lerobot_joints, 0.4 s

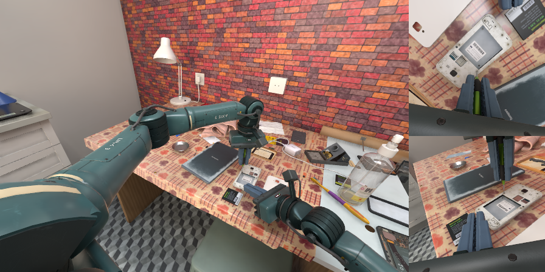R joints 51 17 -72 95 -133 27 7, 486 151 45, 38 86 -34, 92 -40 0, 1. L joints 86 31 -84 65 -94 91 -108, 586 214 59, 1 -1 -100, -62 79 -1, 11. Torso joints 251. Base. Head 35 30. Camera 103 52 453, 71 49 -51, 57 -82 0
{"right_j1.pos": 51.3, "right_j2.pos": 17.3, "right_j3.pos": -71.8, "right_j4.pos": 95.3, "right_j5.pos": -132.9, "right_j6.pos": 27.3, "right_j7.pos": 7.0, "right_grip.pos": 1, "left_j1.pos": 86.0, "left_j2.pos": 30.6, "left_j3.pos": -84.4, "left_j4.pos": 65.2, "left_j5.pos": -94.2, "left_j6.pos": 91.2, "left_j7.pos": -107.5, "left_grip.pos": 10, "t1.pos": 250.8, "forward.pos": 0.0, "left.pos": 0.0, "turn_left.pos": 0.0, "pan.pos": 35.0, "tilt.pos": 30.5}

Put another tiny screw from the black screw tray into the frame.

{"right_j1.pos": 51.3, "right_j2.pos": 17.3, "right_j3.pos": -71.8, "right_j4.pos": 95.2, "right_j5.pos": -132.8, "right_j6.pos": 27.3, "right_j7.pos": 7.0, "right_grip.pos": 0, "left_j1.pos": 86.2, "left_j2.pos": 30.4, "left_j3.pos": -85.4, "left_j4.pos": 65.1, "left_j5.pos": -94.0, "left_j6.pos": 90.8, "left_j7.pos": -160.1, "left_grip.pos": 0, "t1.pos": 250.6, "forward.pos": -0.1, "left.pos": 0.1, "turn_left.pos": 0.0, "pan.pos": 35.0, "tilt.pos": 30.5}
